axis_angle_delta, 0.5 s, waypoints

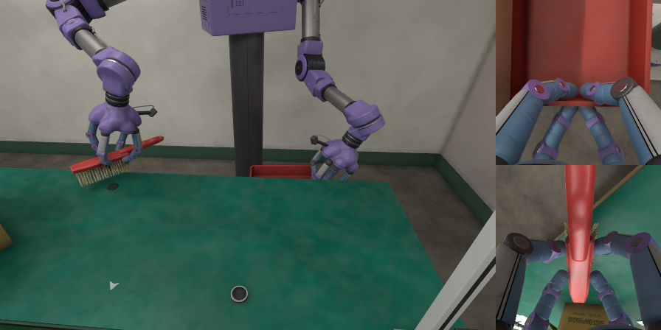R 360 -571 843, -11 -31 -94, 91 -41 3, 50, tips 0 -33 178, 38 1 178, 1 37 178, -34 -1 178. L 548 72 685, -15 -39 -91, -90 -34 29, 12, tips 0 17 178, 16 0 178, -2 -14 177, -14 -2 177. Camera 1192 -414 1301, -78 27 -57, 34 94 -2

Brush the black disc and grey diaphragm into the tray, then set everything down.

right position: -0.1 0.1 -1.0; rotation: -0.01 1.00 -0.07 2.1; gripper: 3.5; thumb: 0.0 1.3 -0.5; index: -1.9 -0.4 -0.8; middle: -0.3 -1.9 -0.8; ring: 1.7 0.4 -0.7
left position: 0.0 0.0 0.0; rotation: -0.97 0.19 -0.12 0.2; gripper: 0.0; thumb: 0.0 -0.2 -0.1; index: -0.7 -0.2 -0.4; middle: 0.1 0.4 -0.2; ring: 0.4 0.0 -0.2
